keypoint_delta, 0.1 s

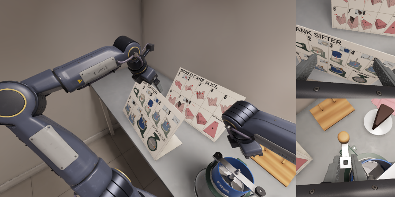R 362 475 243, 50 86 1, 2 0 -100, 21. L 12 365 504, 35 87 35, 71 0 -71, 110. Base. Head 35 42. Camera 722, 0 67 74, 100 0 0

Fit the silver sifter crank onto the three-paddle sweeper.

R455479488500500472497500515 L500500500500500500500500500 B500500500
